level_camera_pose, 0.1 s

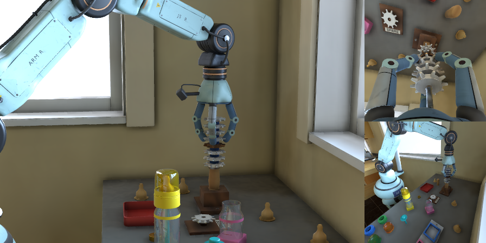R 81 292 1413, 0 100 0, 16 0 99, 42, tips 0 -24 147, 28 16 147, -27 15 147. Camera 1261, 0 18 98, 100 0 0
R520573603500600500516500599042t500500500i500500500m500500500

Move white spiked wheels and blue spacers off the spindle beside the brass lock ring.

R520573603500600500516500599026t500502499i495498499m506498499
